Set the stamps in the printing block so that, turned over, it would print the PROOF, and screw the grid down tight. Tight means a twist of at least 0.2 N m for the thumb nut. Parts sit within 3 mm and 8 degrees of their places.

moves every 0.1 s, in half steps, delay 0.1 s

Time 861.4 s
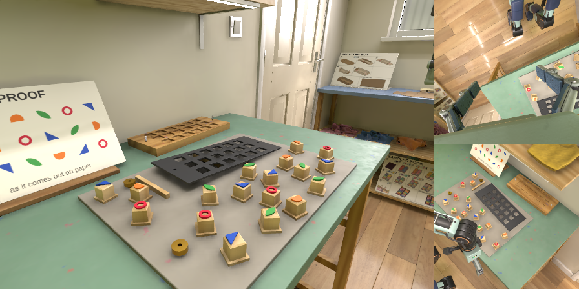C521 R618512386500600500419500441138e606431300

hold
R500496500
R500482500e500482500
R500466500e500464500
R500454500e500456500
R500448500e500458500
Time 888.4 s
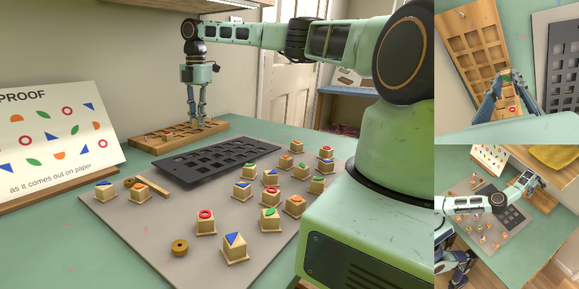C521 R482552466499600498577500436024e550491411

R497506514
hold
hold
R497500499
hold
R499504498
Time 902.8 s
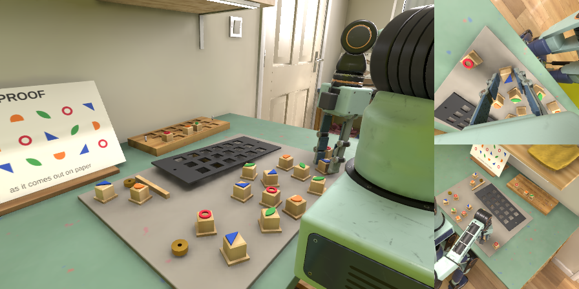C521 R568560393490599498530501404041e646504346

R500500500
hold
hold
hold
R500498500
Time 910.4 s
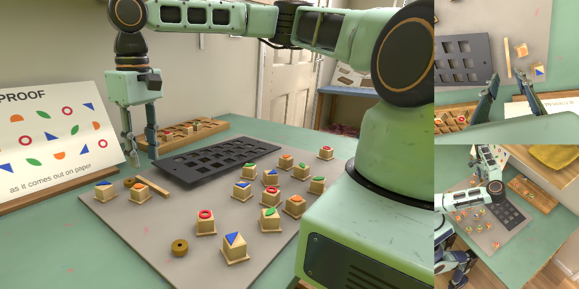C521 R454550377500600501444500417041e535482407

R437508446e427504474
R450512459e445508479
R472512476e467508486
R485508488
R495502496
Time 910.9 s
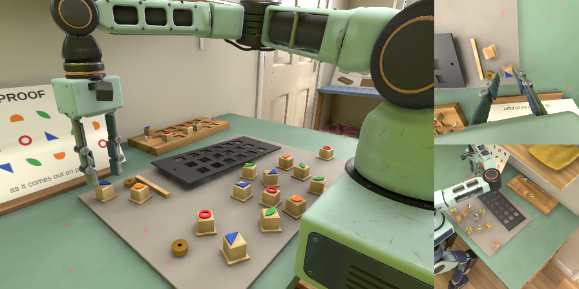C521 R441552365500600500445500417041e521483402

R499500498
hold
R500500500500498500500
hold
hold
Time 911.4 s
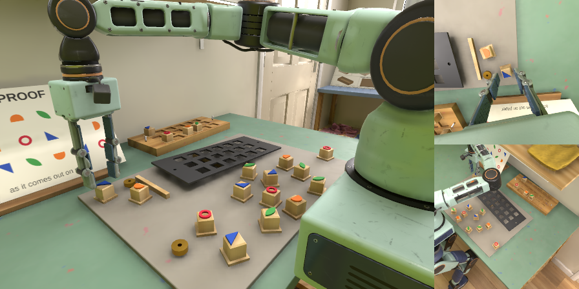C521 R441552365499600500446499416041e521483402

R500514500
R500528500
R500534500
R501530502e499520503
R498518501
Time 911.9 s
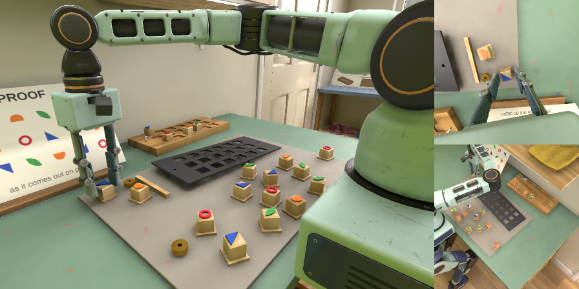C521 R441559365500600500446500416041e521486402

R500506500
R500500500
R500500500500500500473
hold
R500500500
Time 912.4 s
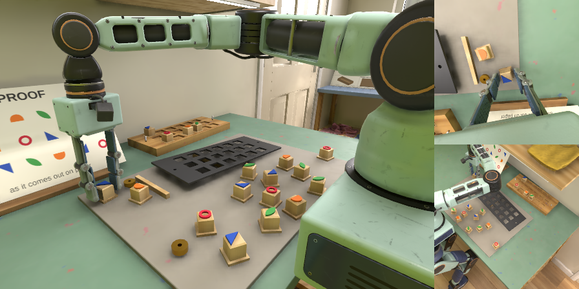C521 R440560365500600500446499416034e521487402

hold
hold
hold
R500498500
R500484500
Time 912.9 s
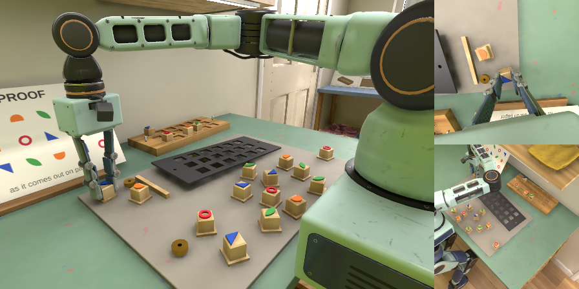C521 R440560365500600500446499416024e521487402

R504468502
R513458513500498500500
R530460526500494500500e532484512
R552472545500484500500e560498525
R567486561500474500500e581504530
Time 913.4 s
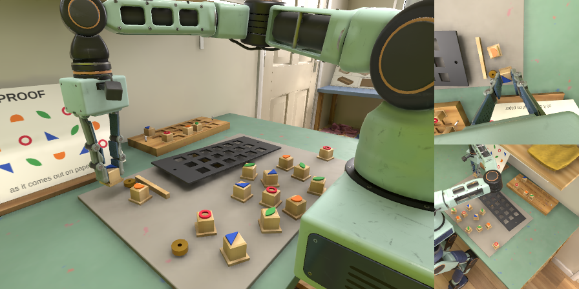C521 R447550371499600500451499413024e529483405

R576496570499468498500e588504527
R577500568501468497500e589502522
R579500570501466497500e592508518
R580500572501466497500e593508512
R579500570499468498500e589512507
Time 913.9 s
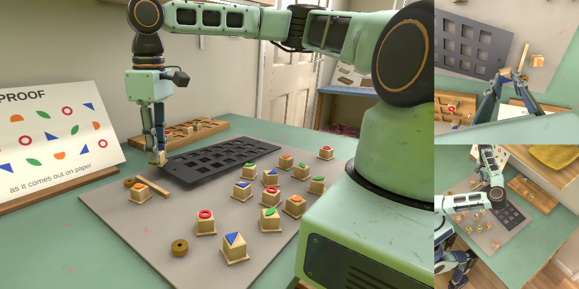C521 R468550390499600500480500402024e555485411

R580500572500466500500e590512502
R581500573502466499500e587510497
R581500573502466499500e584510492
R575500575502466499500e573512490
R571502580502466499500e566508487
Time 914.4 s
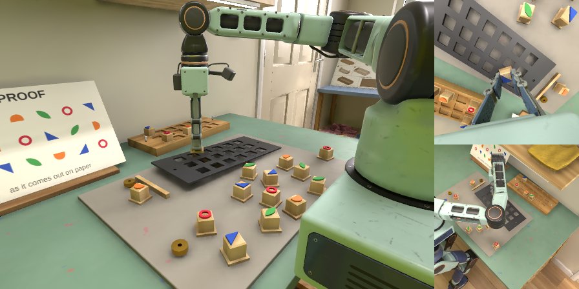C521 R490550410499600500512500401024e579489409

R561502584502466499500e550506488
R554500591502466499500e535508491
R540500599502466499500e517508496
R526500603502466499500e494502502
R508500605502466499500e476500507
